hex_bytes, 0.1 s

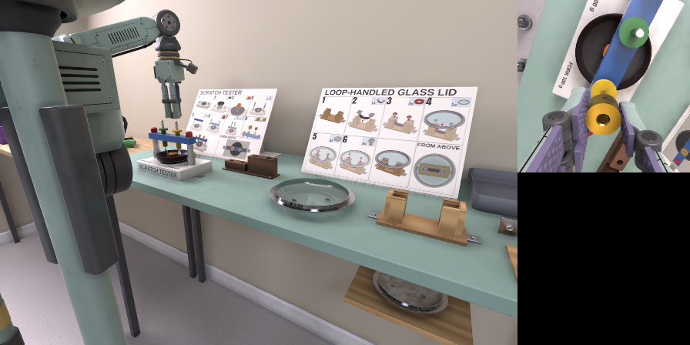R -267 73 863, 1 100 0, 17 0 99, 26. Base. Camera 274, 0 31 95, 100 2 0

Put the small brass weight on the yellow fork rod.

801808814800800800D8A800800800
